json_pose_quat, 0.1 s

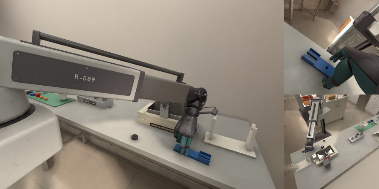R 439 -415 29, 0 0 -100, -98 22 0, 61, tips 15 9 122, 24 84 123, 6 86 123, -9 31 78, -18 32 70. Base. Camera -76 -400 416, 89 34 -31, 36 -93 3
{"arm": {"position": [0.439, -0.415, 0.029], "rotation": [0.001, -0.626, 0.780, -0.002], "gripper": 0.061, "thumb": [0.015, 0.009, 0.122], "index": [0.024, 0.084, 0.123], "middle": [0.006, 0.086, 0.123], "ring": [-0.009, 0.031, 0.078], "little": [-0.018, 0.032, 0.070]}, "base": [0.000, 0.000, 0.000]}

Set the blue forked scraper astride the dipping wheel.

{"arm": {"position": [0.439, -0.415, 0.019], "gripper": 0.047, "thumb": [0.015, 0.015, 0.122], "index": [0.024, 0.075, 0.123], "middle": [0.006, 0.075, 0.123]}}
